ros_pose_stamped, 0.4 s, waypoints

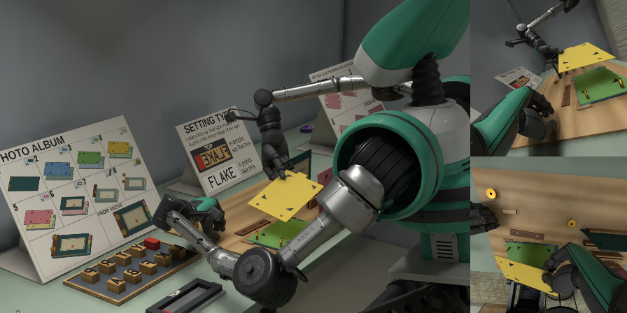R 470 -108 906, -78 52 -35, 26 -25 -93, 0, tips 15 41 124, 23 52 125, 7 52 125, -10 43 56, -22 41 51. L 540 70 805, -4 -51 -86, -25 84 -49, 12, tips 15 -34 124, 21 -61 126, 4 -61 125, -12 -61 122, -28 -64 109. Base. Camera -425 1378 1522, 55 -78 -31, -82 -57 0
right_pose: {position: {x: 0.4696, y: -0.1083, z: 0.9063}, orientation: {x: -0.737, y: -0.366, z: 0.283, w: 0.493}}
right_gripper: {position: 0.0000}
right_thumb: {thumb_x: 0.0152, thumb_y: 0.0407, thumb_z: 0.1237}
right_index: {index_x: 0.0231, index_y: 0.0525, index_z: 0.1250}
right_middle: {middle_x: 0.0070, middle_y: 0.0521, middle_z: 0.1247}
right_ring: {ring_x: -0.0100, ring_y: 0.0430, ring_z: 0.0558}
right_little: {little_x: -0.0218, little_y: 0.0414, little_z: 0.0510}
left_pose: {position: {x: 0.5400, y: 0.0703, z: 0.8053}, orientation: {x: 0.117, y: -0.957, z: 0.261, w: 0.053}}
left_gripper: {position: 0.0118}
left_thumb: {thumb_x: 0.0153, thumb_y: -0.0339, thumb_z: 0.1237}
left_index: {index_x: 0.0208, index_y: -0.0605, index_z: 0.1257}
left_middle: {middle_x: 0.0041, middle_y: -0.0608, middle_z: 0.1254}
left_ring: {ring_x: -0.0125, ring_y: -0.0611, ring_z: 0.1217}
left_little: {little_x: -0.0277, little_y: -0.0637, little_z: 0.1093}
base: {forward: 0.0000, left: 0.0000, turn_left: 0.000}

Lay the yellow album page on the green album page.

right_pose: {position: {x: 0.4625, y: -0.0904, z: 0.8605}, orientation: {x: -0.715, y: -0.306, z: 0.350, w: 0.523}}
right_thumb: {thumb_x: 0.0174, thumb_y: 0.0607, thumb_z: 0.1154}
right_index: {index_x: 0.0214, index_y: 0.0423, index_z: 0.1203}
right_middle: {middle_x: 0.0054, middle_y: 0.0426, middle_z: 0.1192}
right_ring: {ring_x: -0.0101, ring_y: 0.0433, ring_z: 0.0556}
right_little: {little_x: -0.0211, little_y: 0.0405, little_z: 0.0517}
left_pose: {position: {x: 0.5397, y: 0.0714, z: 0.7967}, orientation: {x: 0.118, y: -0.957, z: 0.258, w: 0.055}}
left_gripper: {position: 0.0330}
left_thumb: {thumb_x: 0.0120, thumb_y: -0.0125, thumb_z: 0.1261}
left_index: {index_x: 0.0208, index_y: -0.0607, index_z: 0.1258}
left_middle: {middle_x: 0.0041, middle_y: -0.0608, middle_z: 0.1257}
left_little: {little_x: -0.0277, little_y: -0.0636, little_z: 0.1093}
base: {forward: 0.0001, left: 0.0000, turn_left: 0.000}
